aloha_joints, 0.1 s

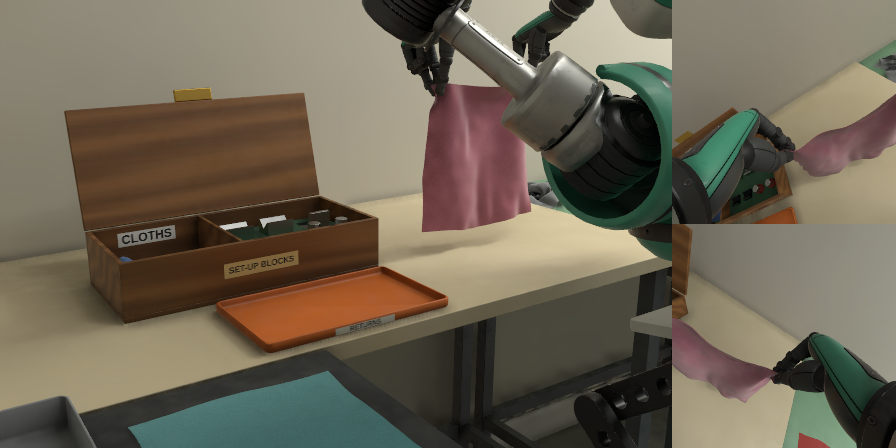R joints 112 44 -68 102 76 -94 58, 538 -123 303, 0 11 -99, 100 0 0, 0, tips 15 41 126, 24 50 126, 8 51 126, -10 43 56, -22 42 51. L joints 150 39 -113 101 100 -69 62, 538 93 305, 0 -12 -99, -100 0 0, 0, tips 15 -40 125, 24 -50 126, 8 -49 126, -10 -43 56, -22 -42 51. Torso joints 202. Base. Camera -514 946 434, 82 -50 -27, -52 -85 -1
[2.615, 0.682, -1.980, 1.759, 1.743, -1.198, 1.079, 0.00, 0.015, -0.040, 0.125, 0.024, -0.050, 0.126, 0.008, -0.049, 0.126, -0.010, -0.043, 0.056, -0.022, -0.042, 0.051, 1.957, 0.767, -1.178, 1.783, 1.327, -1.638, 1.006, 0.00, 0.015, 0.041, 0.126, 0.024, 0.050, 0.126, 0.008, 0.051, 0.126, -0.010, 0.043, 0.056, -0.022, 0.042, 0.051, 0.202, 0.000, 0.000, 0.000]

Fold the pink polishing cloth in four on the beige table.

[2.615, 0.682, -1.980, 1.759, 1.742, -1.198, 1.079, 0.00, 0.017, -0.059, 0.118, 0.021, -0.041, 0.122, 0.006, -0.040, 0.122, -0.010, -0.042, 0.056, -0.021, -0.041, 0.051, 1.957, 0.767, -1.179, 1.783, 1.327, -1.638, 1.006, 0.00, 0.017, 0.064, 0.118, 0.021, 0.040, 0.122, 0.006, 0.041, 0.121, -0.010, 0.043, 0.056, -0.021, 0.041, 0.051, 0.202, 0.000, 0.000, 0.000]
